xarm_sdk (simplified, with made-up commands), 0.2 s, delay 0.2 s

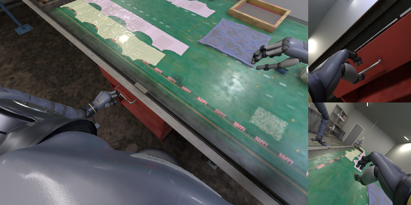R 566 -198 1011, 6 57 -82, 8 82 57, 21, tips 15 29 124, 23 65 125, 6 65 125, -10 40 66, -21 39 60. L 372 369 692, 64 -24 -73, -68 26 -68, 30, tips 15 -24 124, 24 -69 125, 6 -69 125, -10 -40 66, -21 -39 59. Base. Head 22 62. Camera 110 24 1347, 43 18 -88, 38 -93 0
right.set_servo_cartesian([565.8, -198.4, 1011.3, 145.0, 0.1, 174.3])
right.set_gripper_position(183)
right.move_thumb(15.1, 28.8, 124.0)
right.move_index(23.4, 64.5, 125.2)
right.move_middle(6.0, 64.6, 124.8)
right.move_ring(-10.0, 39.8, 66.1)
right.move_little(-21.4, 38.8, 59.8)
left.set_servo_cartesian([371.7, 369.4, 692.4, -136.9, 0.2, -110.6])
left.set_gripper_position(265)
left.move_thumb(14.9, -24.3, 124.2)
left.move_index(24.1, -69.4, 125.3)
left.move_middle(6.4, -69.1, 125.0)
left.move_ring(-10.2, -40.2, 66.3)
left.move_little(-21.2, -39.0, 59.3)
base.move(0.0, 0.0, 0.0)
head.move(22.1, 62.0)

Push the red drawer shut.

right.move_thumb(15.2, 28.4, 124.0)
right.move_index(23.3, 64.6, 125.2)
right.move_middle(5.9, 64.5, 124.8)
right.move_ring(-10.0, 39.7, 66.1)
right.move_little(-20.8, 38.9, 59.2)
left.set_servo_cartesian([363.3, 373.9, 700.1, -137.6, 0.2, -110.7])
left.set_gripper_position(443)
left.move_thumb(14.9, -11.3, 124.2)
left.move_index(24.1, -82.4, 125.3)
left.move_middle(6.4, -82.1, 125.0)
left.move_ring(-10.3, -40.3, 65.7)
left.move_little(-20.9, -39.0, 59.5)
